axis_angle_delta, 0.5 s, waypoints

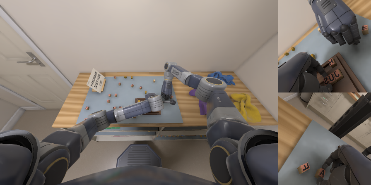R 508 -218 38, 0 0 -100, -99 13 0, 11, tips 15 28 124, 15 65 125, 6 43 74, -10 40 66, -22 39 60. L 436 -96 54, -2 1 -100, -100 0 2, 7, tips 15 -31 124, 16 -61 125, 6 -45 63, -10 -43 56, -22 -42 51. Base. Head 0 54. Camera 107 -1 663, 58 0 -82, 0 -100 0

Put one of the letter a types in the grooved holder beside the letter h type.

right position: -0.1 0.0 2.3; rotation: 0.55 -0.19 -0.81 3.7; gripper: 0.4; thumb: 0.1 0.4 0.0; index: 0.1 -0.7 -0.1; middle: 0.0 0.0 0.0; ring: 0.0 0.0 0.0; little: 0.0 0.0 0.0
left position: 0.0 0.0 0.2; gripper: 1.2; thumb: 0.0 0.3 0.0; index: 0.0 -0.3 0.0; middle: 0.0 0.0 0.0; ring: 0.0 0.0 0.0; little: 0.1 0.0 0.0
base: 0.0 0.0 0.0
head: -0.1 0.0
